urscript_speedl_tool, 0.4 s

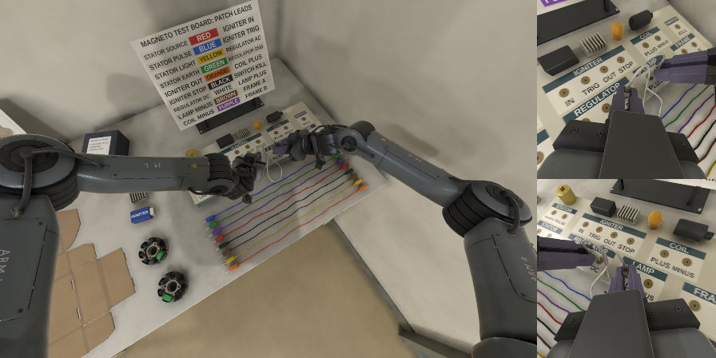R 35 659 407, -68 67 31, 41 0 91, 11. L -42 659 363, 18 67 72, 97 0 -25, 11. Base. Head -3 66. Camera 735, 0 92 40, 100 0 0

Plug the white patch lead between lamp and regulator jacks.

speedl(in_tool([-0.003, -0.001, 0.003, 0.00, 0.00, 0.00]), a=5) # right
rq_move(255) # right
speedl(in_tool([-0.005, 0.000, 0.002, 0.00, 0.00, 0.00]), a=5) # left
rq_move(255) # left
set_base([0.000, 0.000, 0.000])
set_head([0.00, 0.00])
